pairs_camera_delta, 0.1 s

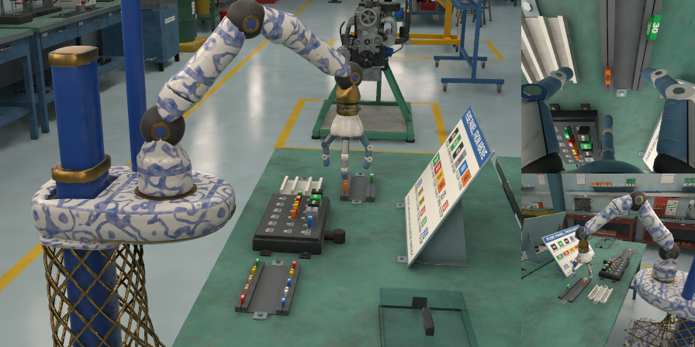R 233 -19 2001, 1 94 33, 77 20 -61, 107, tips 0 -64 147, 52 30 147, -52 30 147. Base. Camera 705, -1 -95 -32

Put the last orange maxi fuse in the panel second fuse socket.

grip=-4 thumb thumb_x=+0 thumb_y=+5 thumb_z=-1 index index_x=-2 index_y=-1 index_z=-1 middle middle_x=+3 middle_y=-1 middle_z=-1 | base forward=+0 left=+0 turn_left=+0.0
